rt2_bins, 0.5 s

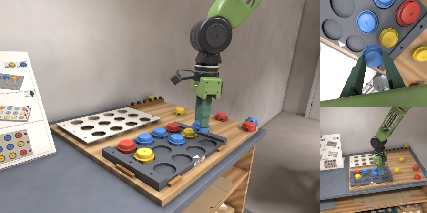R 949 207 89, -1 0 -100, 22 -97 0, 36. Base. Camera 1021 793 301, 8 -96 -28, -99 -10 5

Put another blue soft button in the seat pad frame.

0 202 174 116 128 128 128 188 128 128 128
